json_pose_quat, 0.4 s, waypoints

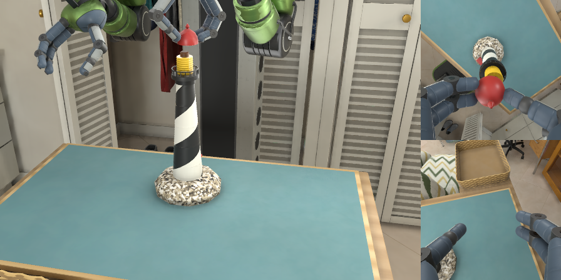R 541 -111 273, 71 0 -71, 0 -100 0, 69, tips 0 -43 145, 12 42 146, -12 42 146. L 479 113 321, 5 -4 -100, 76 -65 6, 29, tips 0 23 129, 12 -23 130, -12 -23 131. Base. Camera 1209 408 499, -85 -29 -43, -32 95 0
{"right": {"position": [0.541, -0.111, 0.273], "rotation": [0.001, -0.923, 0.001, -0.384], "gripper": 0.069, "thumb": [0.000, -0.043, 0.145], "index": [0.012, 0.042, 0.146], "middle": [-0.012, 0.042, 0.146]}, "left": {"position": [0.479, 0.113, 0.321], "rotation": [0.026, 0.907, 0.420, 0.013], "gripper": 0.029, "thumb": [0.000, 0.023, 0.129], "index": [0.012, -0.023, 0.130], "middle": [-0.012, -0.023, 0.131]}, "base": [0.000, 0.000, 0.000]}

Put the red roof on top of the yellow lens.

{"right": {"position": [0.542, -0.111, 0.272], "thumb": [0.000, -0.044, 0.145], "index": [0.012, 0.043, 0.146], "middle": [-0.012, 0.043, 0.146]}, "left": {"position": [0.485, 0.109, 0.311], "rotation": [0.026, 0.906, 0.422, 0.015], "gripper": 0.014, "thumb": [0.000, 0.016, 0.126], "index": [0.012, -0.017, 0.128], "middle": [-0.012, -0.015, 0.127]}}
